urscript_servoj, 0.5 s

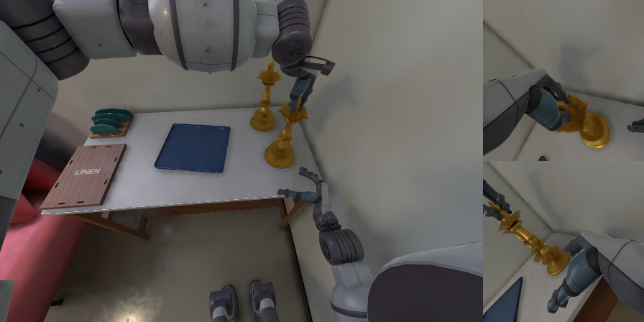R joints -22 8 8 141 4 -27 88, 438 -247 89, 74 57 -35, 58 -81 -8, 119, tips 21 -14 152, 30 130 154, 6 130 155. L joints 119 12 -95 103 68 -60 52, 628 -258 302, 0 1 -100, -69 72 1, 16, tips 26 -38 153, 34 -77 155, 8 -71 154. Torso joints 494. Camera 179 -9 649, 56 -8 -82, -13 -99 0
servoj([-0.3853, 0.1444, 0.1408, 2.4532, 0.0783, -0.4737, 1.5429]) # right
rq_move(0) # right
set_thumb([0.021, -0.014, 0.152]) # right
set_index([0.030, 0.130, 0.154]) # right
set_middle([0.006, 0.130, 0.155]) # right
servoj([2.0739, 0.2135, -1.6649, 1.7923, 1.1851, -1.0444, 0.9138]) # left
rq_move(222) # left
set_thumb([0.026, -0.038, 0.153]) # left
set_index([0.034, -0.077, 0.155]) # left
set_middle([0.008, -0.071, 0.154]) # left
set_torso([0.494])

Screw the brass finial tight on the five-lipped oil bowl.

servoj([-0.3878, 0.1440, 0.1411, 2.4540, 0.0782, -0.4711, 1.5429]) # right
servoj([2.0841, 0.2144, -1.6501, 1.7909, 1.2107, -1.0501, 0.8936]) # left
rq_move(218) # left
set_index([0.034, -0.078, 0.155]) # left
set_middle([0.008, -0.072, 0.154]) # left
